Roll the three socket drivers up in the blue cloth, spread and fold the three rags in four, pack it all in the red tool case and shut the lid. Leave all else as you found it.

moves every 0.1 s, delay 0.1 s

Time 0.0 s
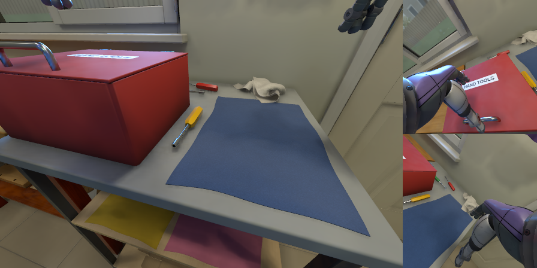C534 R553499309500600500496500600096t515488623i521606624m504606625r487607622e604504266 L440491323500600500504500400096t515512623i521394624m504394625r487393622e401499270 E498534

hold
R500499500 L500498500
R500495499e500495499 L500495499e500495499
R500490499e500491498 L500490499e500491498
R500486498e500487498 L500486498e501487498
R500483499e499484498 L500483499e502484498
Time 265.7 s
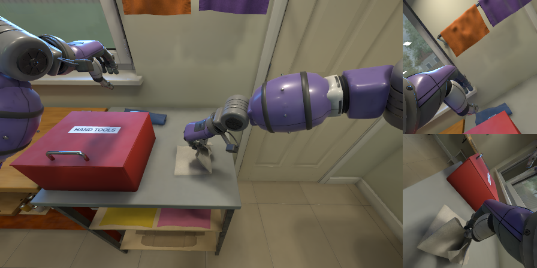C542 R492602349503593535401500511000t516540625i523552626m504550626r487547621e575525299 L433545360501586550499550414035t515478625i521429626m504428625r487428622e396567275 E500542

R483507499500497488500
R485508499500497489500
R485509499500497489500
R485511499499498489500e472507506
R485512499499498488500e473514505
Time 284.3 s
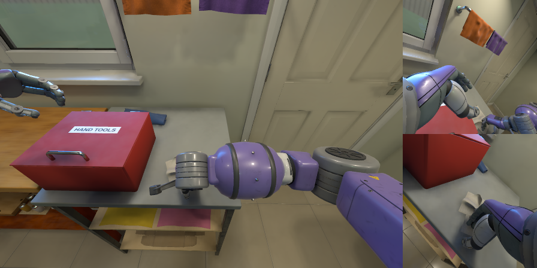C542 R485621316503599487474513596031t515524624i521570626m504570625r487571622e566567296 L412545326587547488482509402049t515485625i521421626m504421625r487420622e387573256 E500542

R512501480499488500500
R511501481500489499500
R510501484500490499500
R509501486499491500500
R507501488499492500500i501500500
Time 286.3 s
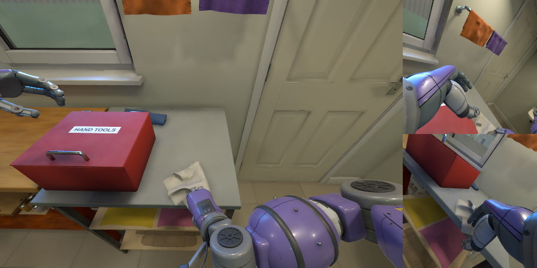C542 R493621299490596526467473590042t515518624i521576625m504576625r487576622e580577283 L412545326587547488482509402049t515485625i521421626m504421625r487420622e387573256 E500542

R498505497516506505500
R498505497516505505500
R498505497516506504500
R498504497515506504500
R499502499515506504500
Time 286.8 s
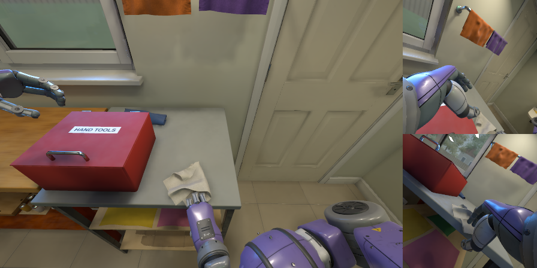C542 R492623298487584553480446582043t515518624i521576625m504576625r487576622e575587277 L412545326587547488482509402049t515485625i521421626m504421625r487420622e387573256 E500542

R499502501516507504500t500501500i500499500m500499500r500499500e490519482
R499502502517507503500e492523475
R499502503517508502500t500502500i500498500m500498500r500498500e492523472
R499503505518508502500t500504500i500497500e490520474
R499503506517507502500t500501500m500498500r500498500e488516478
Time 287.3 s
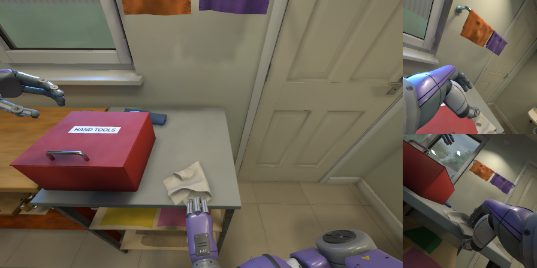C542 R491623300491564576493423564040t515519624i521574625m504574625r487575622e570597266 L412545326587547488482509402049t515485625i521421626m504421625r487420622e387573256 E500542

R499502505516506501500t500503500i500498500r500498500e488513481
R499501505514506501500t500508499i500495499m500497499r500498500e488511483
R499502505511505501500t500501500i500499500m500499500e489509487
R500502505508504500500t500505499i500496499m500497499e492506491
Rt500497501i500502501m500500501
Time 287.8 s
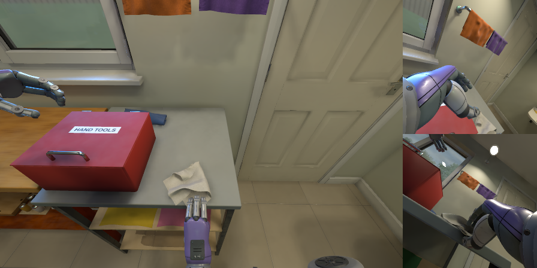C542 R491624303499543590500410543031t515525624i521570625m504572625r487573622e564604257 L413545326587547488482509402049t515485625i521421626m504421625r487420622e387573256 E500542

hold
R500500500500500500500
hold
Rt500501500i500498500m500499500r500497500
Rt500506499i500495499m500497499
R500500499t500503500e501503493
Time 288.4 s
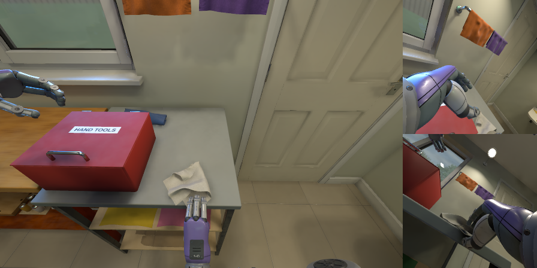C542 R491624304500541591501409541033t515523625i521570626m504571626r487571622e563605256 L413545326587547488482509402049t515485625i521421626m504421625r487420622e387573256 E500542

Rt500503499r500497500e501504490
Rt501508498i500496499m500497499
Rt500501500i500501500m500501500
R500500500t500506499i500498500m500499500
Rt501510498i500494499m500497500r500496500
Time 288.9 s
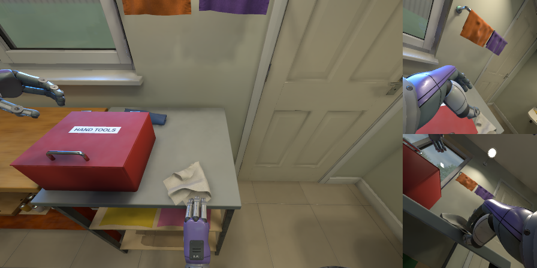C542 R491624303500541591501409541022t516530623i521566625m504568625r487567622e563606253 L413545326587547488482509402049t515485625i521421626m504421625r487420622e387573256 E500542

Rt500500501i500498501m500496501r500497500
R500500499t499495502i500502501m500499501r500497500
Rt499498501i500500501m500499500r500496500
R500500499t500500501m500497500r500498500
R500500499t500504499i500497499m500498499r500495500
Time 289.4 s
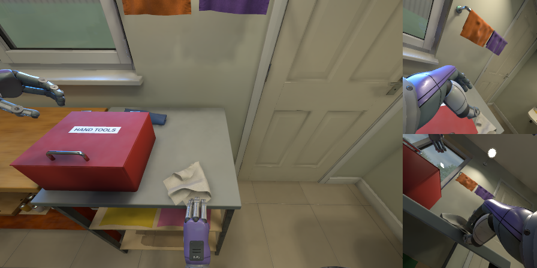C542 R491624303500541591500409541018t515531624i521563626m504565625r487562622e564606253 L412545326587547488482509402049t515485625i521421626m504421625r487420622e387573256 E500542

Rt501510497i500494498m500496499
Rt500503500i500497500m500496500r500498500
Rt500501501i500498501r500494500
R500500499t499499502i500498501m500496501
Rt500502500i500496500m500495500r500494500
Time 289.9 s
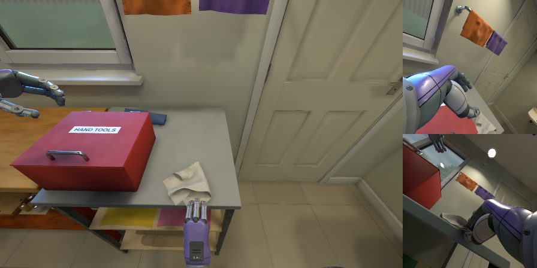C542 R491624303500541591500409541008t515536624i521559625m504560625r487557622e563606253 L412545326587547488482509402049t515485625i521421626m504421625r487420622e387573256 E500542

Rt500504500i500495500m500495500r500494500
Rt500505500i500495500m500494500r500494500
Ri500495500m500495500r501495500
Rt500506500i500493499m500495500
Rt500508499i500492498m500494499
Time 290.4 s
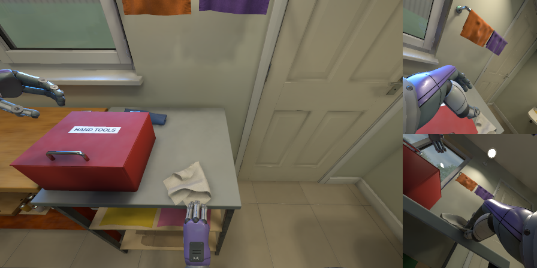C542 R491624303500541591501409541000t515538625i521554626m504553626r487548622e563606253 L413545326587547488482509402049t515485625i521421626m504421625r487420622e387573256 E500542

Rt500507499i500495499m500498499
Rt501514495i499491497m500495497
Rt501521492i498487495m501493496
Rt502525490i498485494m501491496
hold
R500501499
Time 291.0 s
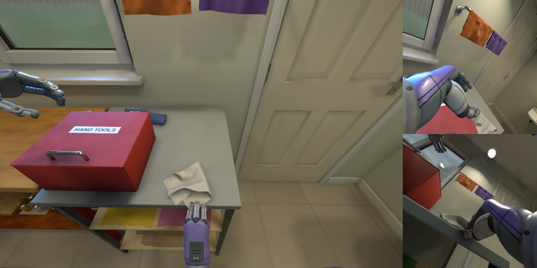C542 R491623303500541591501409541000t515538626i520552626m504552626r488547622e563606253 L413545326587547488482509402049t515485625i521421626m504421625r487420622e387573256 E500542

hold
R500501499
R500501499500500500500i500484494
hold
hold
hold
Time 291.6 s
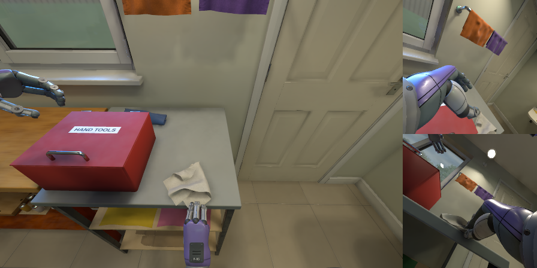C542 R491623302500540591501409540000t515539626i521553626m504552626r488547622e563606252 L413545326587547488482509402049t515485625i521421626m504421625r487420622e387573256 E500542

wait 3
R500496500499500500500
R501492501498500500500
R501487501498500500500
R501484502498500500500
R501481504497500500500
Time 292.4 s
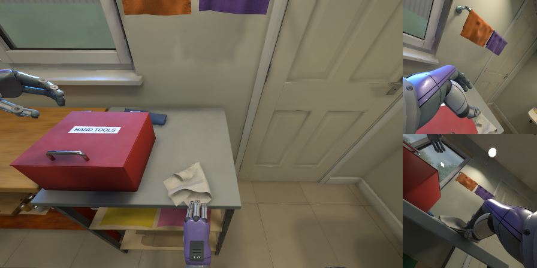C542 R492621302500542591500409542000t514539626i521552626m504551626r488547622e565606253 L413545326587547488482509402049t515485625i521421626m504421625r487420622e387573256 E500542

R501480507497499500500
R501478512497498500500
R502477515497498500500
R502474519497497500500
R502474522497497500500
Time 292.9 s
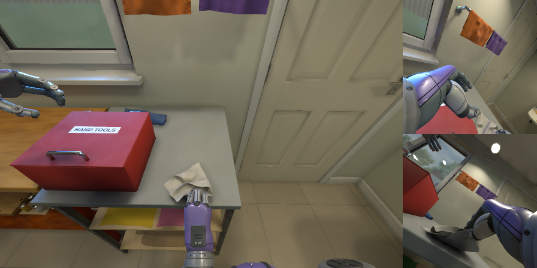C542 R492610307499548588499412548000t514539626i521552626m504551626r488547622e568603256 L412545326587547488482509402049t515485625i521421626m504421625r487420622e387573256 E500542

R502472524497496500500e509487519
R502471525496496500500e509485521
R502470525496496500500e509484521
R502471525496496500500
R502471524496496500500
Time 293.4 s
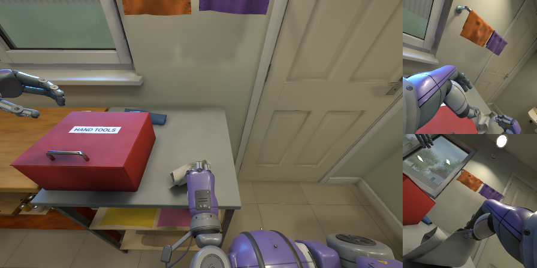C542 R493596319493553584496415553000t514539626i521552626m504551626r488547622e573597266 L412545326587547488482509402049t515485625i521421626m504421625r487420622e387573256 E500542

R502471522497496499500
R502470521497496499500e507481519
R503469521496496500500e508479520
R504468521496495500500e508478520
R504467522496495499500e507477520
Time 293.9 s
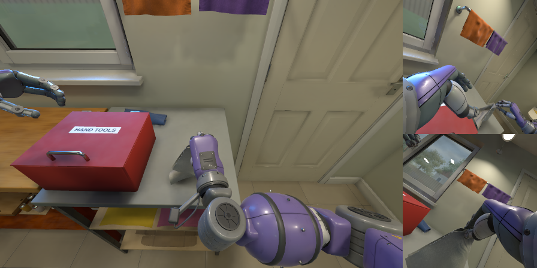C542 R494580331487559580491419558000t514539626i521552626m504551626r488547622e577587275 L413545326587547488482509402049t515485625i521421626m504421625r487420622e387573256 E500542

R504464522496495499500e507473520
R504462523495495499500
R504463522495495499500
R505463523495495499500
R505464521496495499500e507468515
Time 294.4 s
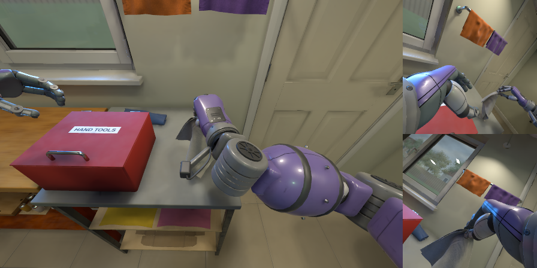C542 R496562342482566573484425564000t514539626i521552626m504551626r488547622e580574285 L413545326587547488482509402049t515485625i521421626m504421625r487420622e387573256 E500542

R504466520496495499500
R504467518496495499500
R504468518496495499500
R504473516497496499500
R503476514497497499500
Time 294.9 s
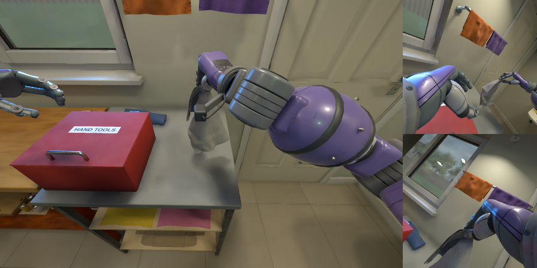C542 R498544352477571566477430568000t514539626i521552626m504551626r488547622e583558292 L413545326587547488482509402049t515485625i521421626m504421625r487420622e387573256 E500542

R503480511498497499500
R502484509
R502491505499499500500
hold
hold
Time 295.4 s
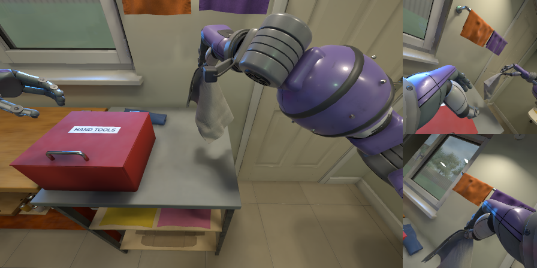C542 R499535357475574563473433569000t514539626i521552626m504551626r488547622e583551294 L413545326587547488482509402049t515485625i521421626m504421625r487420622e387573256 E500542

hold
hold
hold
hold
hold
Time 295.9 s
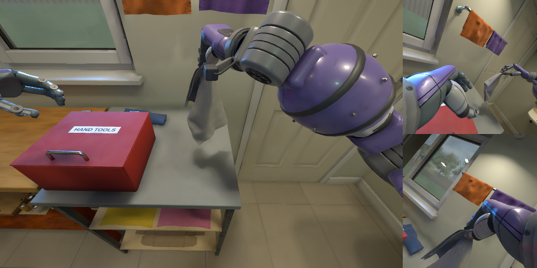C542 R499535357475574562473433569000t514539626i521552626m504551626r488547622e583551294 L413545326587547488482509402049t515485625i521421626m504421625r487420622e387573256 E500542

hold
hold
hold
hold
hold
